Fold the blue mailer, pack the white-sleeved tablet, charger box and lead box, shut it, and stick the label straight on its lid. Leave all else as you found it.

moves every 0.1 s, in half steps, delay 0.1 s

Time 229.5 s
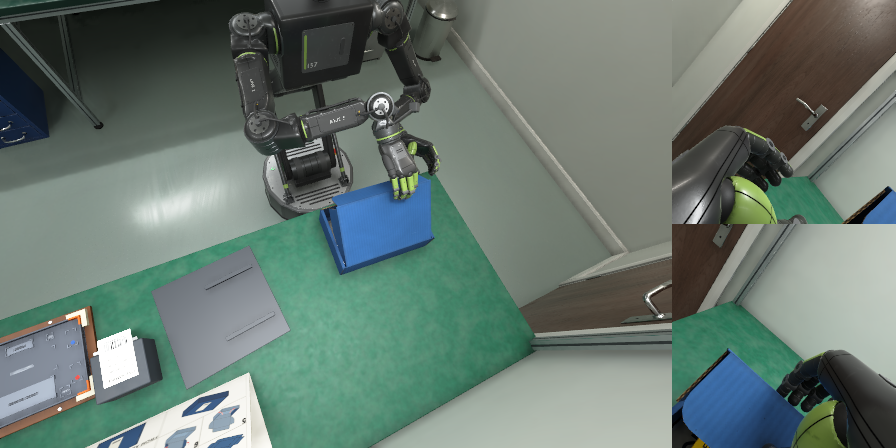C567 R565682355514596475549472417046t514517624i521578626m504578625r488578621l472580610e472664376 L592699381512508401402515490037t515479624i521427626m504427626r487427622l473425609e602719485

Rt501504500i500498499
Rt501504500
hold
L500498500
hold
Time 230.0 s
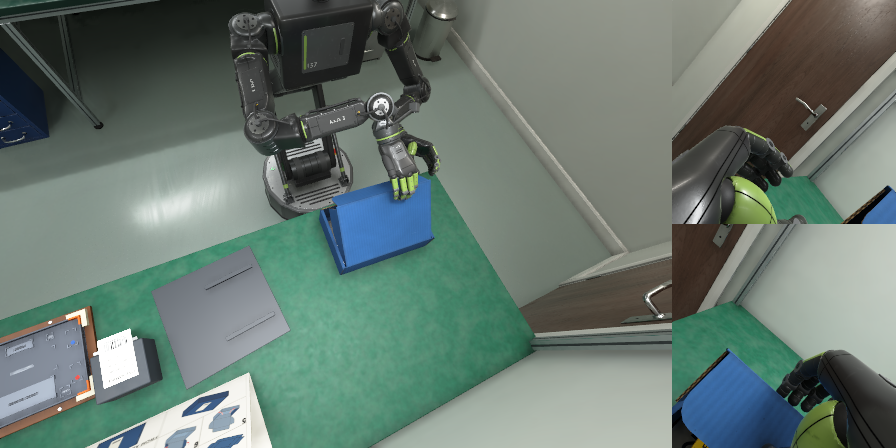C567 R564682354514596475549472417046t514517625i521577625m504578625r488578621l472580610e472664376 L592699381512508401402515490037t515479624i521427626m504427626r487427622l473425609e602719485

Rt502504500
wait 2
R492514502496502497500 L508494503507510492500
R484528504494506496500 L519490506515520481500e556456530
R481534503492508497500i499499500 L522490509516522478500e564444537
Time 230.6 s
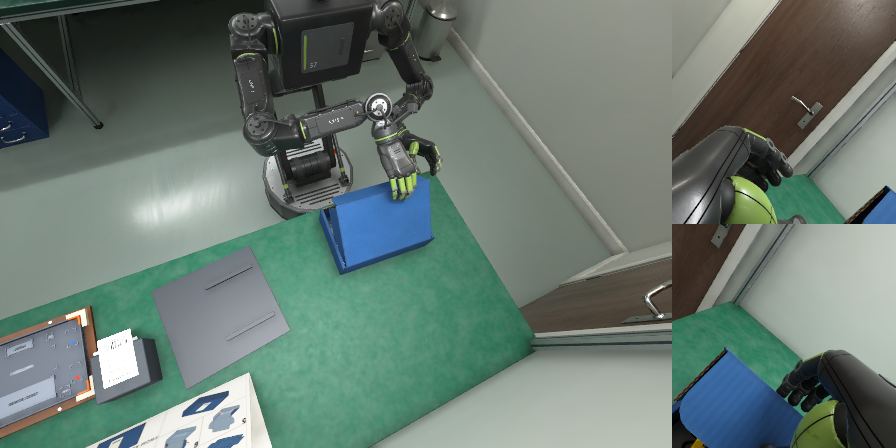C567 R563684355515595474547470417045t517517625i521577625m504578625r488578621l472580610e471665376 L594699381507512401402520495037t515479624i521427626m504427626r487427622l473425609e604718487

R483536502491508496500 L522490509517522480500
R482538500491508496500t497503499 L522488507517522480500
R481540498491510496500t496503499 L521488505516522478500
R482540496489510496500t494503499i500499501 L521488505516522478500
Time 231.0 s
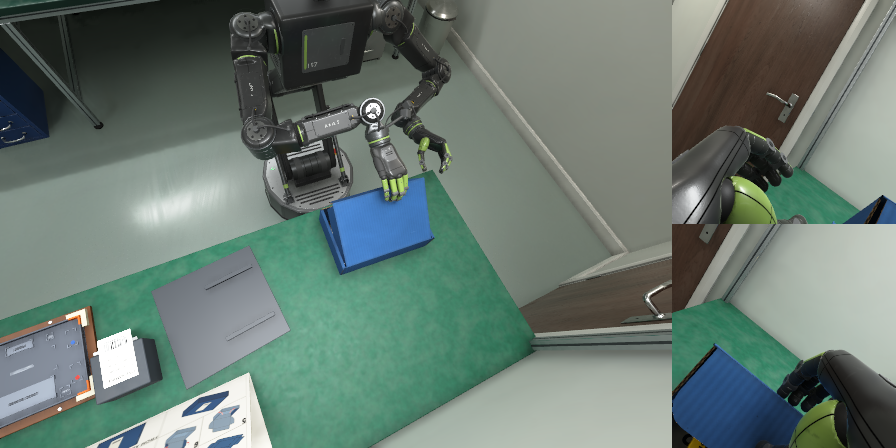C567 R561690356517593467541463417046t520517624i520577625m504578625r488578621l472580610e469670376 L599698383493524403407535515037t515479624i521427626m504427626r487427622l473425609e617705495

R482538496488508495500t493504499 L521488505516522478500
R481540498487506496500 L521488505518522478500
R481540498485506497500t493505499i501498500 L521488505518522478500
R480540501481504494500t494506499e487524505 L521488505517522480500
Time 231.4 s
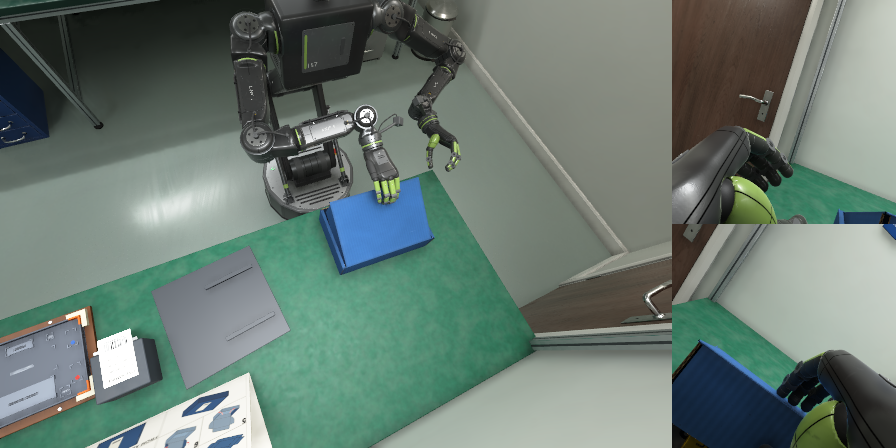C567 R558698357519589458536454419049t517514624i521578626m504578625r488578621l472580610e466676377 L604696384483539409418546535037t515479624i521427626m504427626r487427622l473425609e625691502

R479538504480502492500m500499500e485526505 L521488505517522480500
R479536508478502493500t495508500i500497499e488528506 L521488505516522478500
R483534511478502493500t499505500i499495499r500494500l500494500e493528508 L521490505515522481500
R490520507487500496500t502508500i499493499m500497500 L511490504510512488500
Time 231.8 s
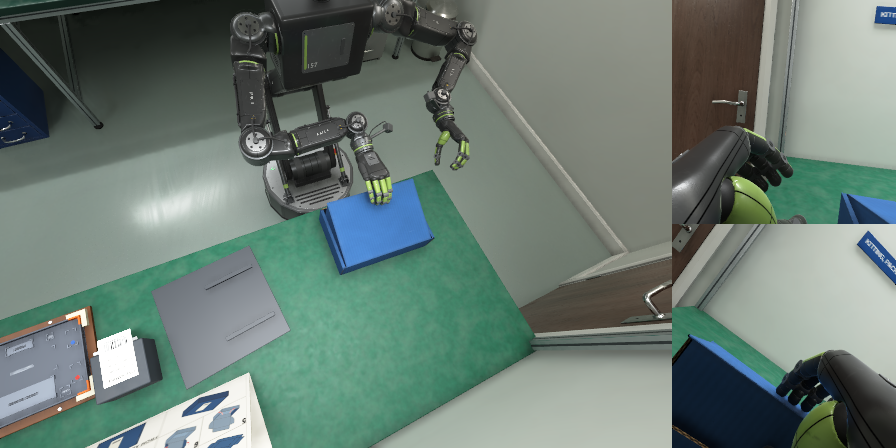C567 R556705358523580445531440426049t514515624i522579626m504579625r488578621l472580610e463682378 L608695386475553419434552554037t515479624i521427626m504427626r487427622l473425609e629678508

R494508501
Rm500497499r500500501
Rt500508499i500495499
L498498501
Rr500498499
R497500504503502501500 L499496498504506495500
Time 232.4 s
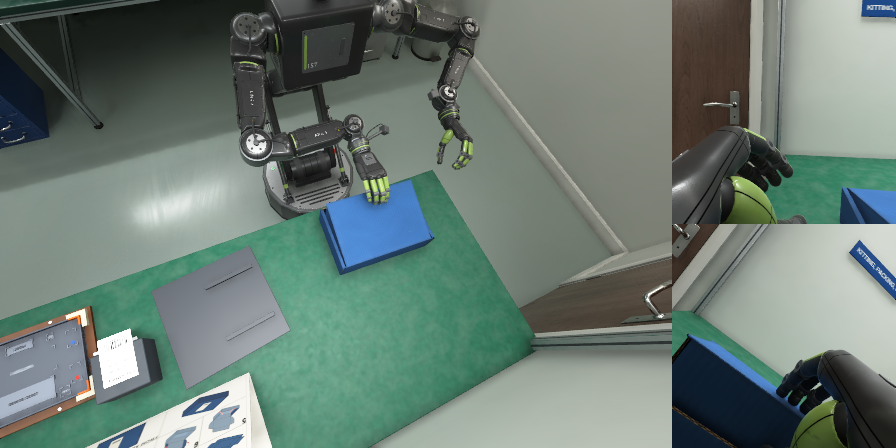C567 R555707359524578442531437428048t516515624i521578625m504578625r488575622l472574610e463684379 L609694386474556421437552558037t515479624i521427626m504427626r487427622l473425609e630674510

R499500512511502504500 L500492496511516486500
R501500520517500507500t499508499m500498500r500499500 L499488494514522479500
R504500521517498507500i500494500m500497500 L499486494516522478500
R501502520517500507500l500498500 L499486494516522478500
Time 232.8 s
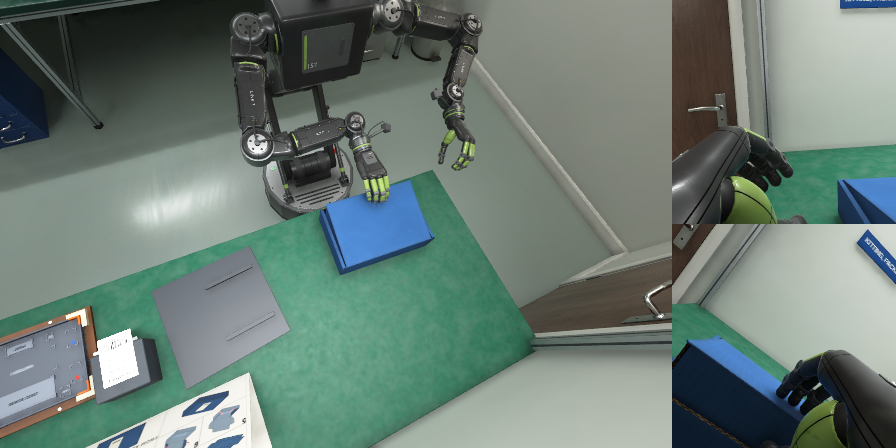C567 R555707361521582448532443424041t515520624i521576625m504577625r488574621l472574610e464684379 L610694385472564428448553567037t515479624i521427626m504427626r487427622l473425609e631671509

R499508516520500508500t500494501i500502500m500500501r500504500l500506500 L501486493516522478500
R496514511520500508500t500494501m500501500 L501486493516522478500
R496510506 L498490496511514486500
R498502501503500501500
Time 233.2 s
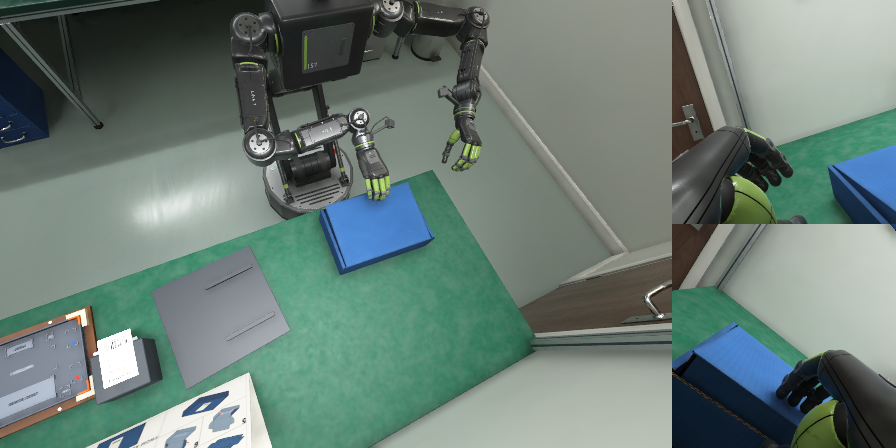C567 R555710365517590460535457417044t515518624i521577625m504578626r488577622l472578610e466684379 L611692384472576442469550581037t515479624i521427626m504427626r487427622l473425609e632663506

R498500501
R498498501
R499500503503500501500i500499500m501497500 L496494500504504495500
R498504505510500502500 L495490498510512488500
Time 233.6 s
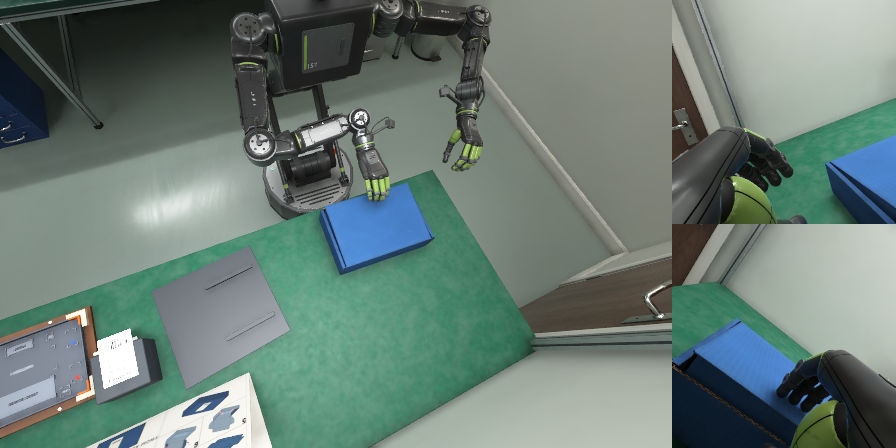C567 R555710365516591461535458416047t515517624i521578625m504579625r488578622l472580610e466684379 L610692384473578444472550582037t515479624i521427626m504427626r487427622l473425609e632662505

R498512505513500504500m501496500 L495488496512518483500
R496518502512500505500m500496500 L496488493514520479500
R497520504508500503500 L496488493516522478500
R496520505508500503500m500496500 L497488495516522478500
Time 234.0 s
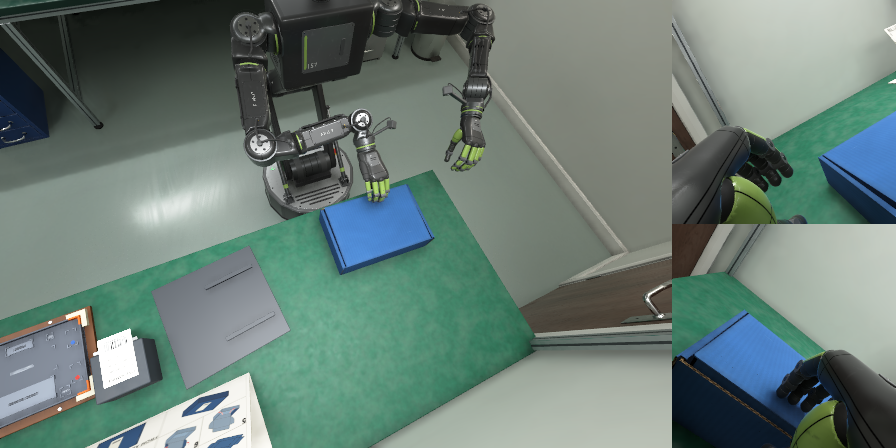C567 R555713366513594468536465413047t515516624i521577625m504579626r488578622l472580610e466685380 L610690383476585454487544589037t515479624i521427626m504427626r487427622l473425609e633658501

R495514503 L496490497512516485500
hold
Rm500496499 L497498499501502497500
hold
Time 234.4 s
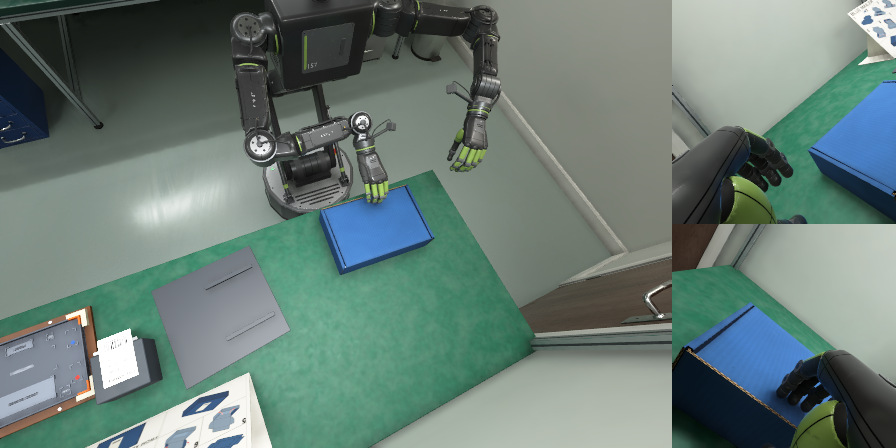C567 R555715367513595471537468413046t515516624i521577625m504578626r488578622l472580610e466686380 L610689383481591464502537593037t515479624i521427626m504427626r487427622l473425609e633657497

R497506499503500501500 L498498501
Rm500495500
hold
hold
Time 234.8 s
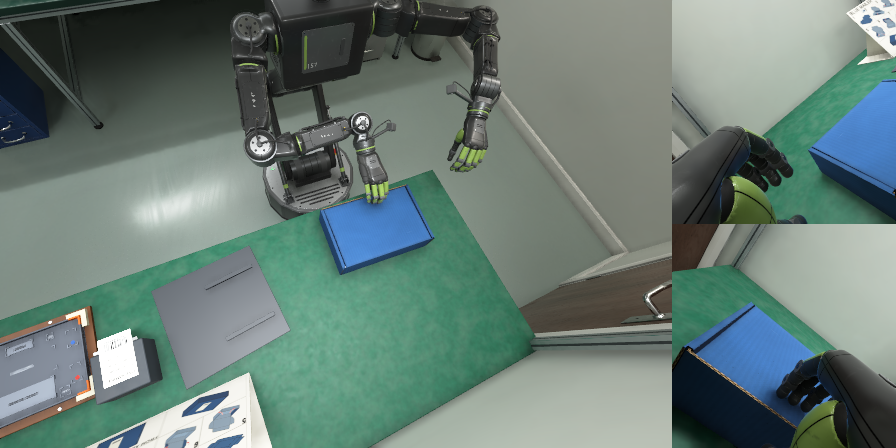C567 R555715366513595471537468413046t515516624i521577625m504578625r488578622l472580610e466686380 L611689383481591464502537593037t515479624i521427626m504427626r487427622l473425609e633657497

Rm499495500
R496506502 L496498500
hold
Rm500495500
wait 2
R491464500500500500500 L478496500501506497500t500492500i500509500m500509500r500509500l500508500
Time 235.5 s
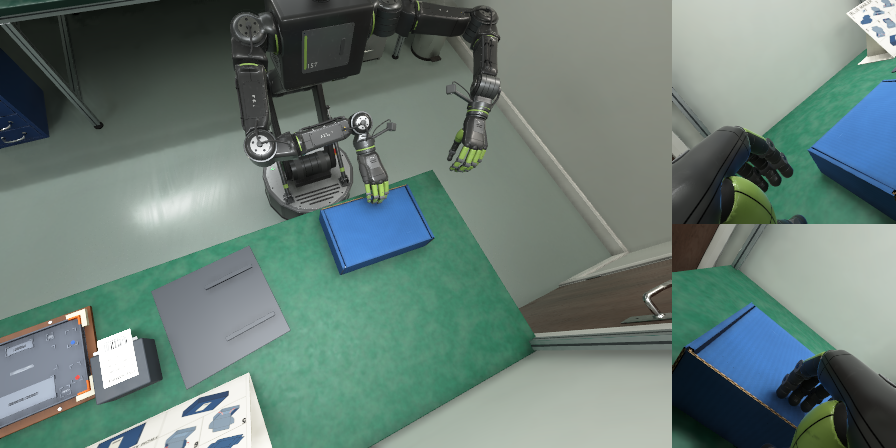C567 R555715366513595471537468413046t515516624i521577625m503578625r488578622l472580610e466686380 L610689383481591464502537593037t515479624i521427626m504427626r487427622l473425609e633657496

R482426496497500499500m501494500e495462485 L458494501502512495500t500488500i500513500m500513500r500513500l500512500
R464424473488500495500m500501500e469460482 L450492503503514492500t500488500i500513500m500513500r500513500l500512500
R445450454480500492500m500504500e439476486 L450494503503514492500t500490500i499507500m500506500r500506500l500505500
R433466440477500489500e418488493 L449494501503514492500t500496500i500505500m500505500r500504500l500505500
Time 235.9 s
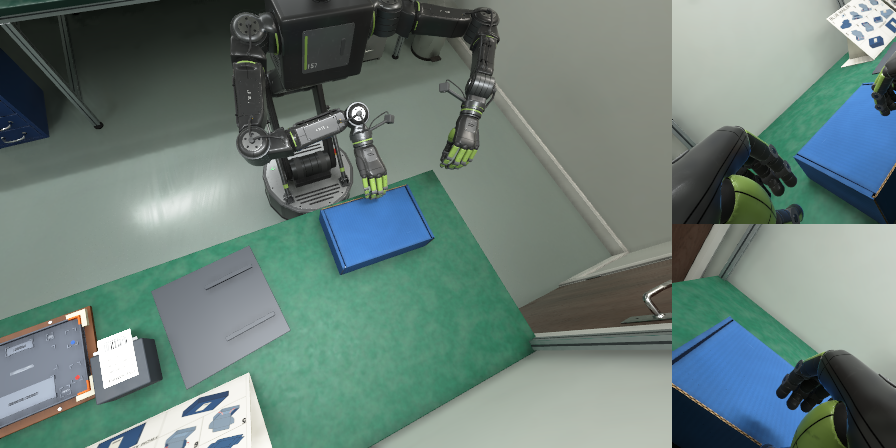C567 R550703362515593465536462415044t515516624i521577625m504574625r488578622l472580610e463681378 L602688383482593467512535593013t515468624i521440626m504440626r487440622l472437609e633656494

R430474432474500489500e410494499 L452494502503516492500t500496500
R428478429471500488500e404496506 L452494502503516492500t501495498i500505498m500504498
R427480432471500488500e405496512 L453496501503514492500t500498500i500501500m500501500
R427476432471500488500e411496518 L452494502501514493500
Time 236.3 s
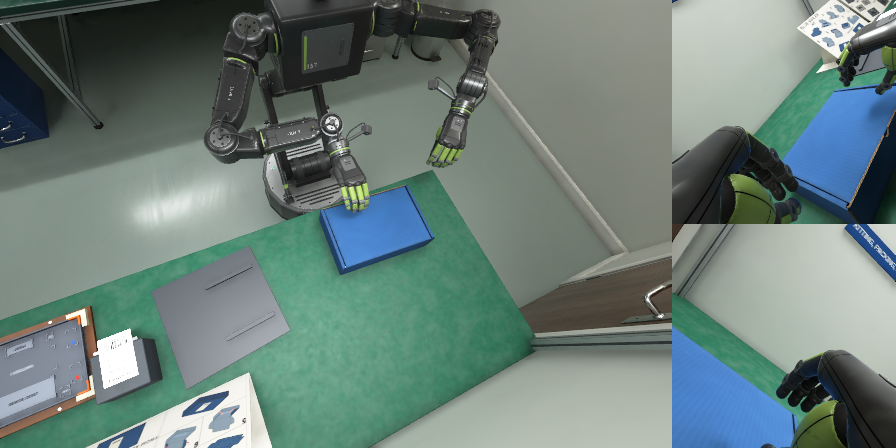C567 R535697346522582447532443425046t515516624i521577625m504577625r488578622l472580610e443679377 L592688383484594471525532592002t515462624i521445625m504445625r487443622l472441609e633655490

R427478432473502487500e415498523 L453494504502514495500
R426478430473502487500e420498527 L452494502503514492500m500499500
R428480429471500488500e430498529 L453494501503514492500
R428480429471500488500e437498530 L452496502503514492500
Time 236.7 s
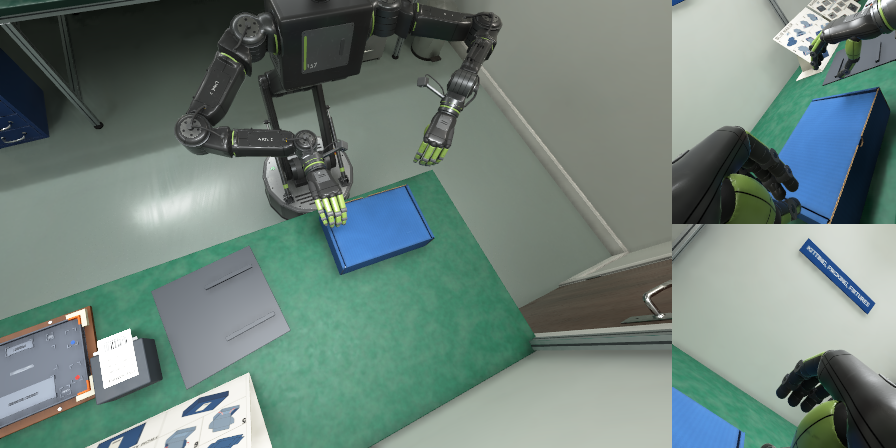C567 R519691330529566431525425439046t515516624i521577625m504577625r488578622l472580610e424678382 L582687383487596474536529589004t515463625i521444626m504444626r487443622l472441609e632654484

R433480435474500489500 L456496502504514494500
R458486461484500495500 L474496502
R486494489495500498500 L492498502499502498500
hold
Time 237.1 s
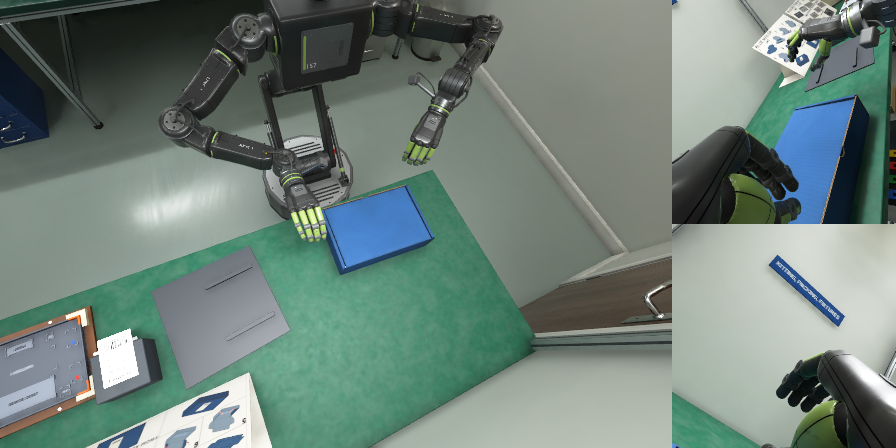C567 R508688318533553422521415451046t515516624i521577625m504577625r488578622l472580610e413677387 L575687383489597477544525586004t515463625i521444626m504443626r487443622l472441609e631652479

L502498504
hold
hold
R501498502
hold
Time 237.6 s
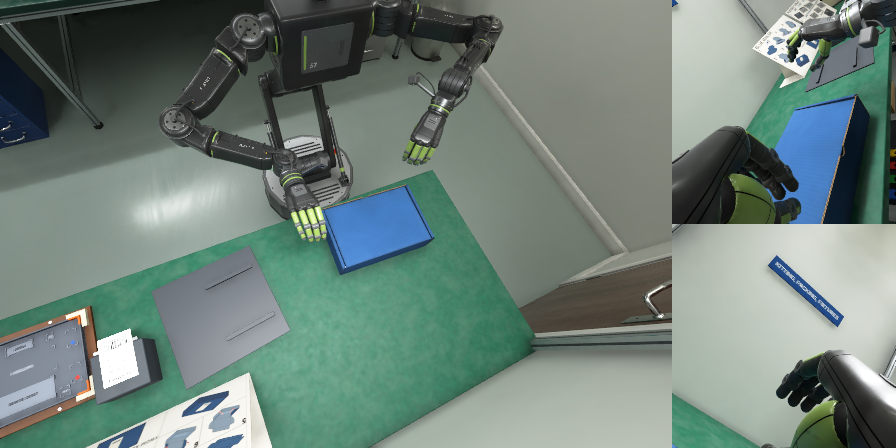C567 R508688318533553422521415451046t515516624i521577625m504577625r488578622l472580610e413678387 L575687383489597477544526586004t515463625i521444626m504443626r487443622l472441609e631652479

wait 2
Rt500499500i499502501m500499500
Rt500493501i498509502m500491497r500494498l500499500
Rt500483501i497519501m501475480r500478488l503484497
Rt500476499i495522498m502468460r502466468l506465482
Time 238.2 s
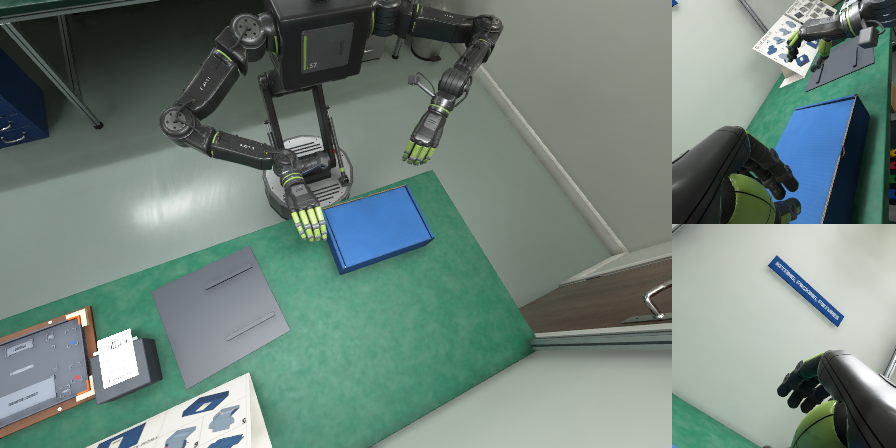C567 R508688318533553422521415451050t515512625i520583627m504571623r488574620l472579610e413678387 L575687383489597477544526586004t515463625i521444626m504443626r487443622l472441609e631652479

Rt501479498i496519497m502479460r502471454l507461460
Rt500487497m501492472r502485462l503478458
Rl501494472
Rm500499494l500501488
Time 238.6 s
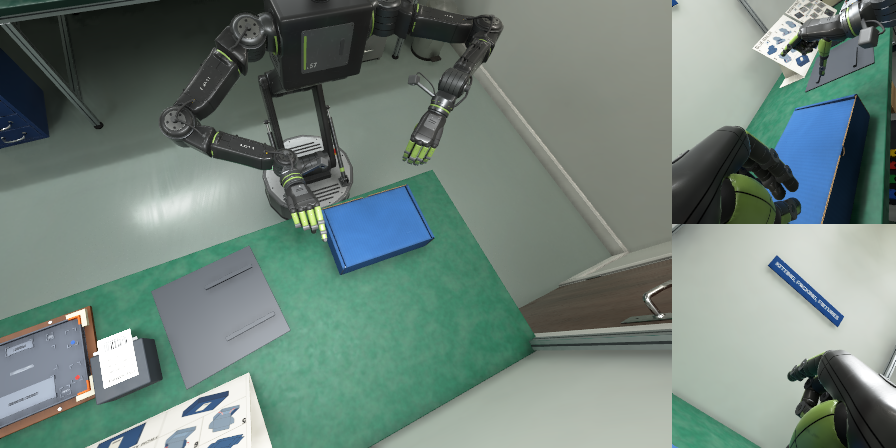C567 R508688318533553422520415451071t515488623i516605624m506544579r490540573l479538568e413678387 L575687383489597477544526586004t515463625i521444626m504443626r487443622l472441609e631652479

Rr500500498
Rt502499500r500500498l500501497
Rt501499500r500500498l500500498 B500496500
Rr500500498 B500489501
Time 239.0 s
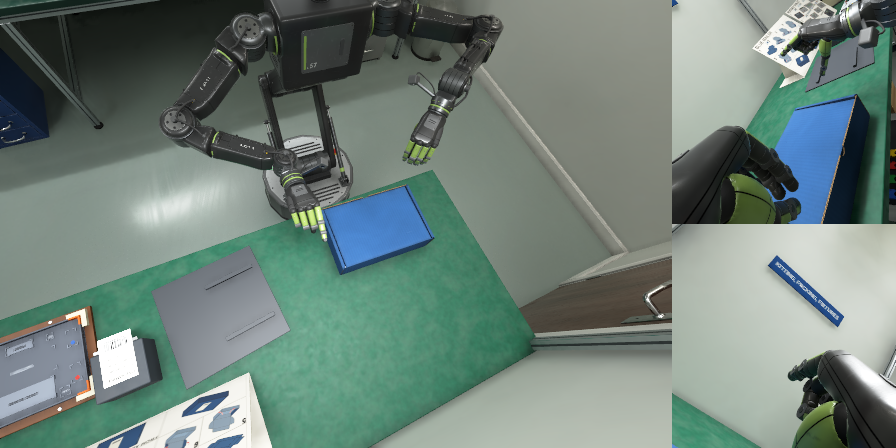C567 R508688318533553422521415451072t516488623i515606624m506543575r490540569l479539561e413678387 L575687383489597477544526586004t515463625i521444626m504443626r487443622l472441609e631652479

Rt499500500r500500498 B500480501
B501471502
B501463502
B501456503
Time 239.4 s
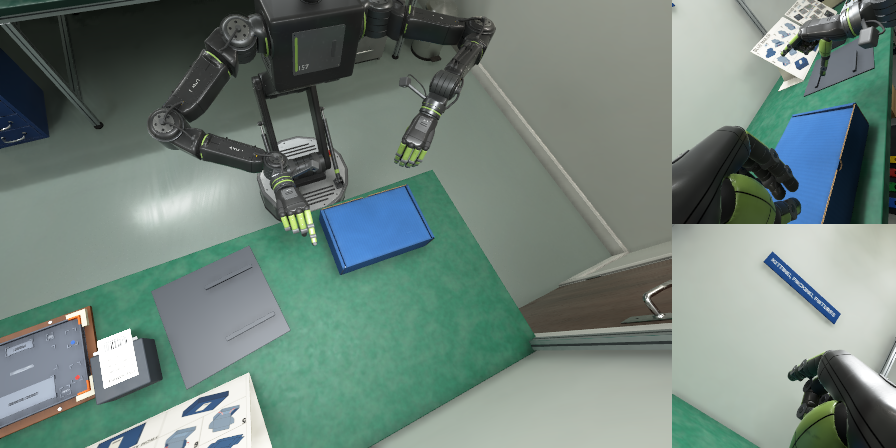C567 R500688314533553422521415451072t515487623i515606624m506543575r490540567l478539560e406678384 L566687380489597476543526586004t515463625i521444626m504443626r487443622l472441609e624652476

B501449503
B501444503
B501441503
B501438504
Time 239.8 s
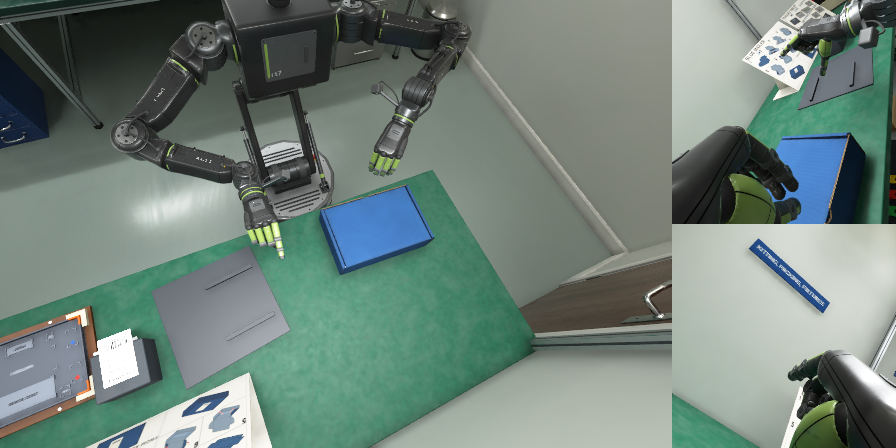C567 R480688305534553422521415451072t515487623i515606624m506543575r490540567l478539560e387678374 L546687371489597476543526587004t515463625i521444626m504443626r487443622l472441609e604652468

B501436504
R498498501 B501436504
B501438504
B501440504
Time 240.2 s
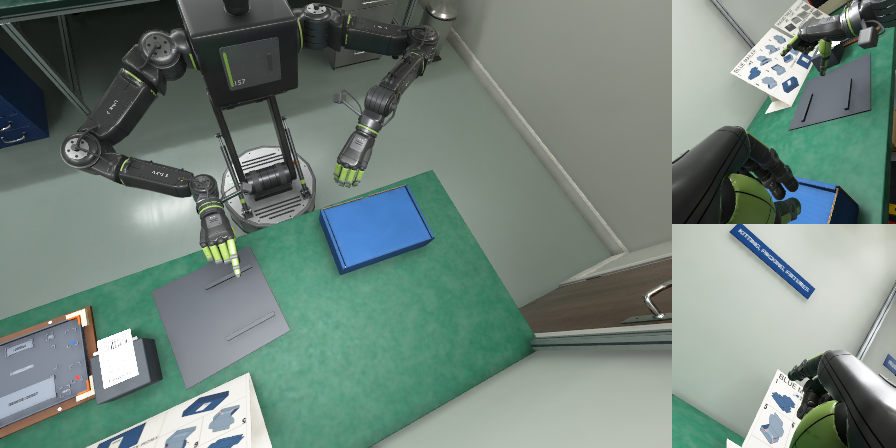C567 R457688293535553423522415451072t515487623i515606624m506543575r490540567l478539560e363678361 L521687360489597476541526587004t515463625i521444626m504443626r487443622l472441609e578652458

B501444503
B501450503
B501456503
B501463502
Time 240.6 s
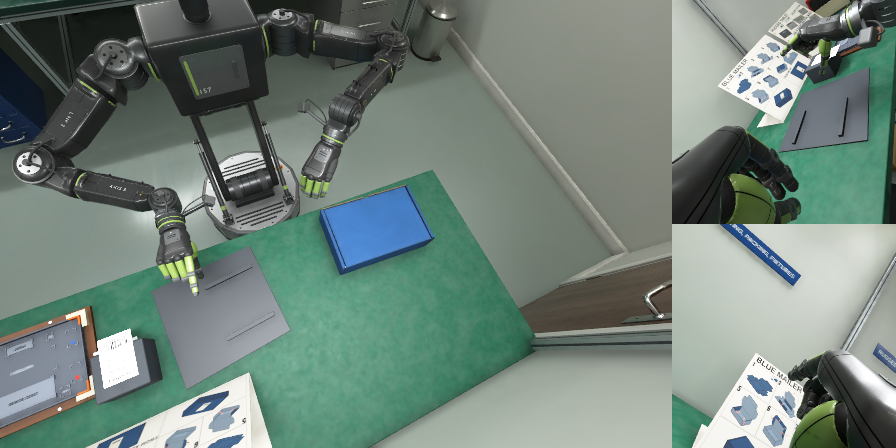C567 R436688282536553423522415451072t515487623i515606624m506543575r490540567l478539560e341678349 L500687350490597476541526588004t515463625i521444626m504443626r487443622l472441609e556652449

B501471501
B501479501
B500488501
hold
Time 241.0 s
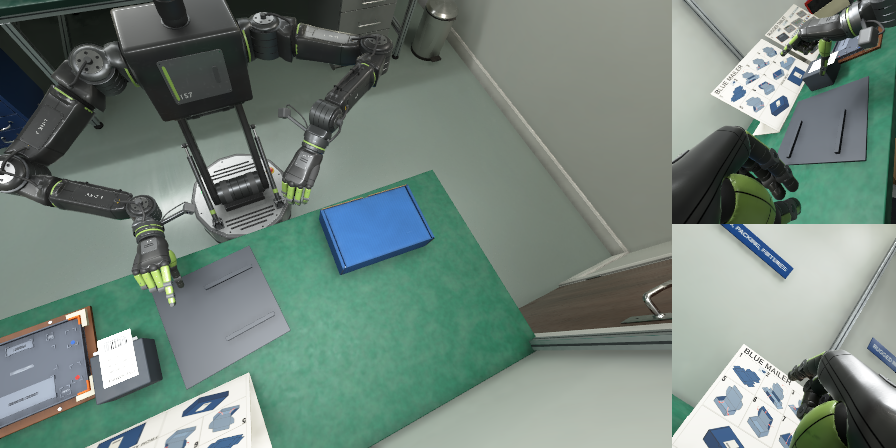C567 R427688277536553423522415452072t515487623i515606624m506543575r490540567l478539560e330678342 L490687345490597476540526588004t515463625i521444626m504443626r487443622l472441609e544652443

hold
hold
hold
hold
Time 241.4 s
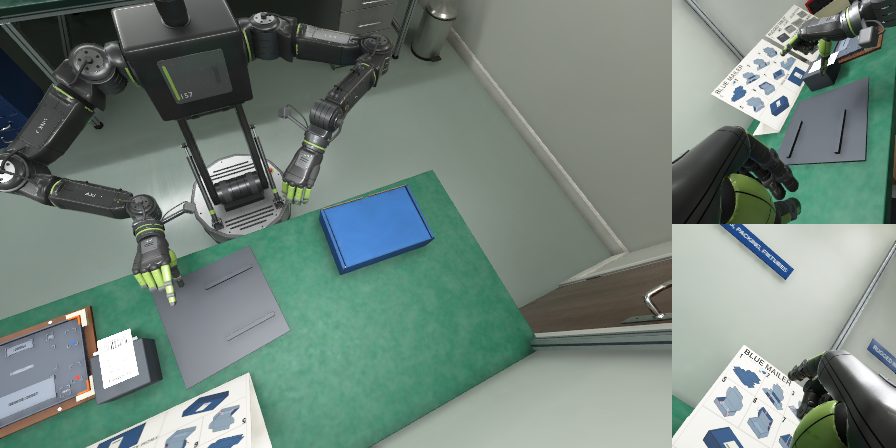C567 R427688278536553423523415452072t515487623i515606624m506543575r490540567l478539560e329678342 L491687345490597476540526588004t515463625i521444626m504443626r487443622l472441609e543652443

hold
hold
hold
hold
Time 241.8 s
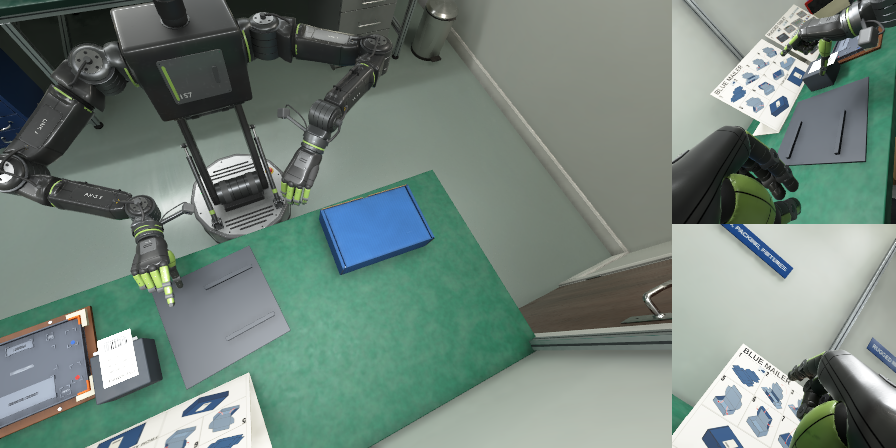C567 R427688277536553423522415452072t515487623i515606624m506543575r490540567l478539560e329678342 L490687345490597476540526588004t515463625i521444626m504443626r487443622l472441609e543652443

hold
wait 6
R462514497t500513502i500488502
R425530493t500517502i500483502
R411536493t500515501i500485501
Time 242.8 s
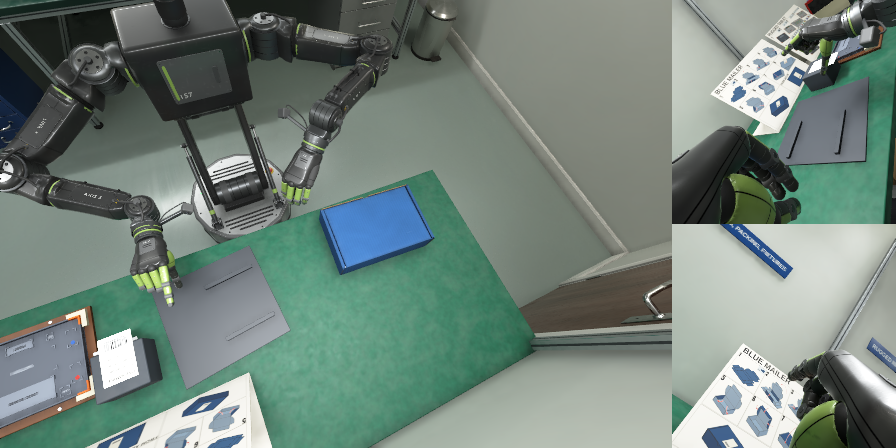C567 R424689277536553423523415452068t515490623i515603625m506543575r490540567l478539560e326678344 L491687345490597476540526588004t515463625i521444626m504443626r487443622l472441609e543652443

R413536493t500511500i500489500
R414538490t500511500i500489500e451482536
R415538492500502500500t500513500i500489500
R415536492t500511500i500489500
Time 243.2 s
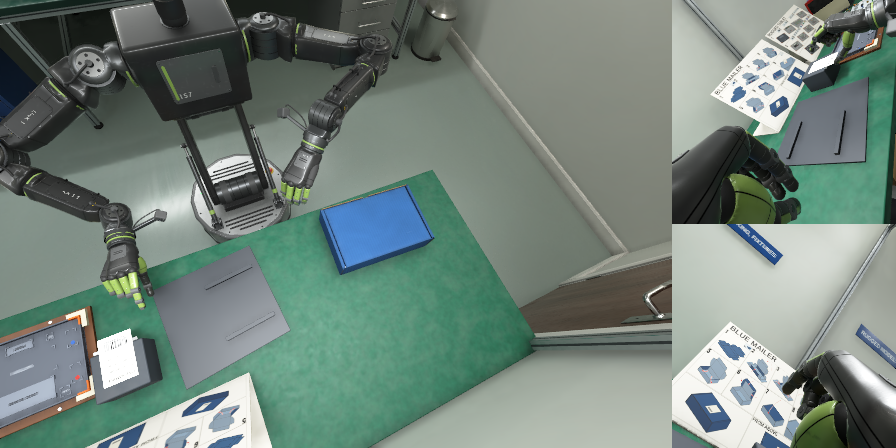C567 R405698275536553423523415452040t515508625i516584626m506543575r490540567l478539560e313675353 L490687345490597476540526588004t515463625i521444626m504443626r487443622l472441609e543652443

R415538492t500509500i500488500
R423536490t500509500i500488500
R438536484t500509500i500494500
R470542464t500500499i500497499
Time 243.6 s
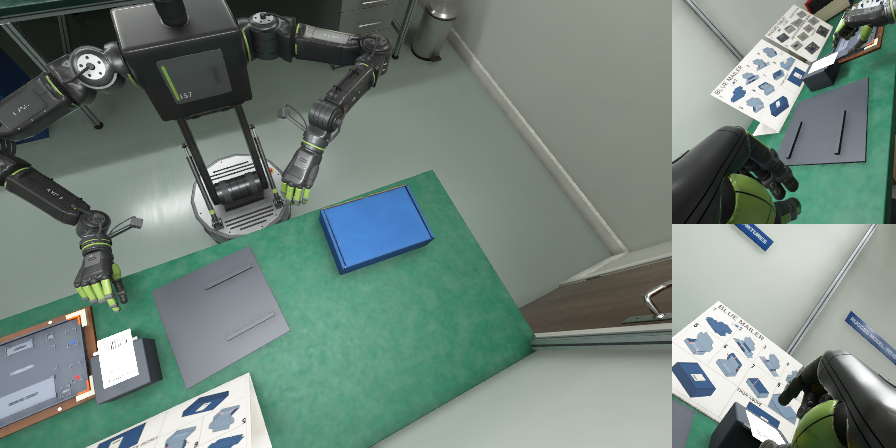C567 R386707272535553423522415452020t515521625i516569626m506543575r490540567l478539560e306672360 L490687345490597476540526588004t515463625i521444626m504443626r487443622l472441609e543652443

R500544451t501510497i501487496m500500498r500501498l500500499
R511528468t500504500i499498500m500501500r500501499l501500500
R504508491t501512498i501490498m500500499r500500499l501500499
Rt502523492i503480492m500500497r500500497l501501498
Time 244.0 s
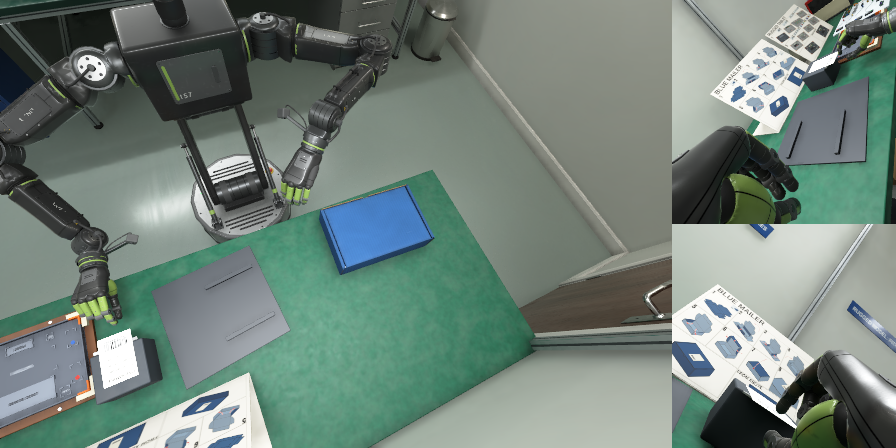C567 R384715264536553423522415452007t516530623i516560624m506543573r490540565l478539559e310677357 L490687345490597476540526588004t515463625i521444626m504443626r487443622l472441609e543652443

Rt499498501i499504501m500500501r500500501l500500501
Rr500500501l500500501
Rm500500502
Rt500487501i499513501
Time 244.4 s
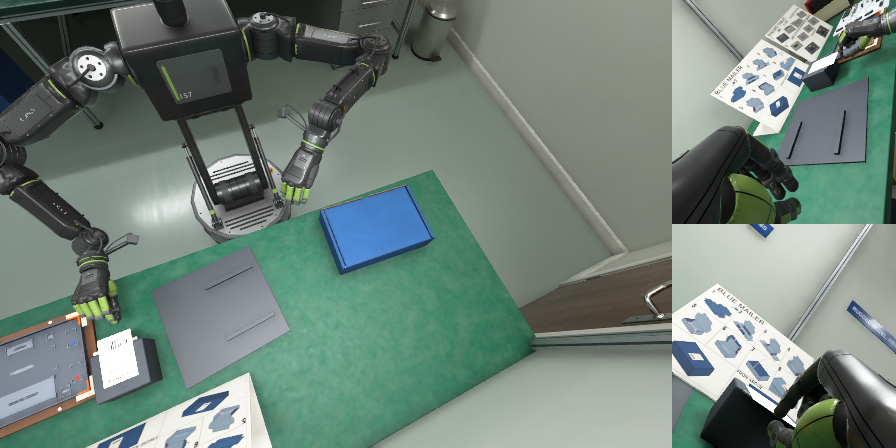C567 R383715264535553423522415452003t515534623i516560624m506544574r490540566l479539559e309677357 L490686345490597476540526588004t515463625i521444626m504443626r487443622l472441609e543652443

R498496501
R498494501500502500500
R498494501
R498496501
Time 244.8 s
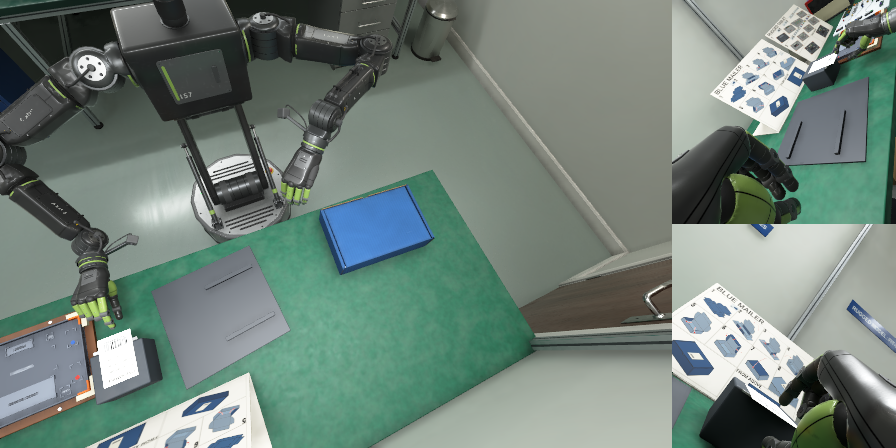C567 R383715264535553423522415452021t515522624i515572626m506543574r490540566l479539559e309677357 L490687345490597476540526588004t515463625i521444626m504443626r487443622l472441609e543652443

hold
hold
hold
R502500490
